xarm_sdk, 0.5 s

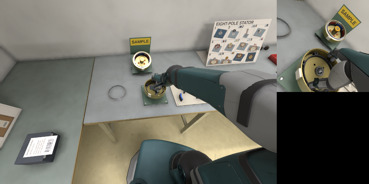R 406 180 886, -10 -2 -100, 91 39 -10, 90, tips 25 19 126, 21 126 110, 4 122 112. Base. Head 14 55. Camera 11 191 1409, 56 14 -82, 24 -97 0
arm.set_servo_cartesian([405.8, 179.6, 886.3, -174.5, -1.2, 113.1])
arm.set_gripper_position(794)
arm.move_thumb(24.7, 19.2, 126.3)
arm.move_index(21.3, 125.6, 109.8)
arm.move_middle(4.0, 122.2, 111.7)
base.move(0.0, 0.0, 0.0)
head.move(14.0, 55.0)

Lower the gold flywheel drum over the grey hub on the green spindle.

arm.set_servo_cartesian([406.0, 179.9, 863.8, -175.2, -2.0, 111.4])
arm.set_gripper_position(850)
arm.move_thumb(29.0, -55.7, 79.3)
arm.move_index(31.3, 152.6, 81.8)
arm.move_middle(-13.6, 154.7, 84.1)
